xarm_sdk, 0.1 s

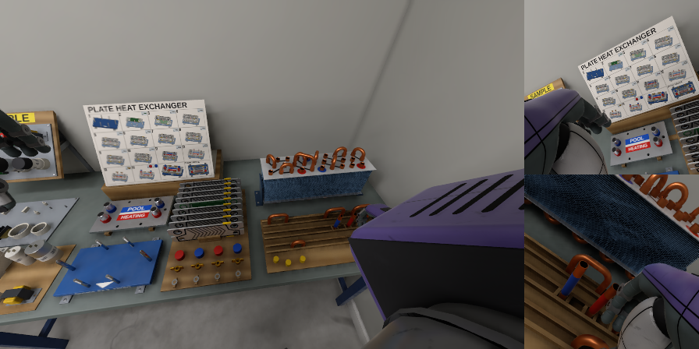R 217 -477 67, -1 0 -100, 94 -34 -1, 27, tips 15 26 125, 24 68 125, 7 68 125, -10 40 66. L 408 168 444, 0 0 -100, -100 0 0, 96, tips 15 12 123, 21 -106 124, 4 -106 125, -13 -107 122. Base. Head -27 44. Camera 103 -37 609, 64 -33 -70, -46 -89 0
right.set_servo_cartesian([216.8, -477.2, 66.9, -179.4, 0.1, 70.1])
right.set_gripper_position(243)
right.move_thumb(15.1, 25.7, 124.6)
right.move_index(23.8, 68.1, 125.3)
right.move_middle(6.6, 68.1, 125.4)
right.move_ring(-9.8, 40.3, 65.9)
left.set_servo_cartesian([408.1, 167.5, 444.1, -179.9, -0.1, -90.0])
left.set_gripper_position(850)
left.move_thumb(15.1, 12.0, 123.1)
left.move_index(21.1, -105.7, 124.2)
left.move_middle(4.0, -106.2, 125.3)
left.move_ring(-12.5, -106.9, 121.6)
base.move(0.0, 0.0, 0.0)
head.move(-27.1, 44.1)

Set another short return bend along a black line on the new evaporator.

right.set_servo_cartesian([218.1, -479.0, 47.9, -179.4, 0.1, 70.1])
right.set_gripper_position(151)
right.move_thumb(15.1, 31.3, 124.6)
right.move_index(23.8, 63.2, 125.3)
right.move_middle(6.6, 63.3, 125.4)
right.move_ring(-9.9, 40.2, 66.0)
left.set_servo_cartesian([408.2, 167.5, 444.1, -179.9, -0.1, -90.0])
base.move(0.1, 0.0, 0.0)
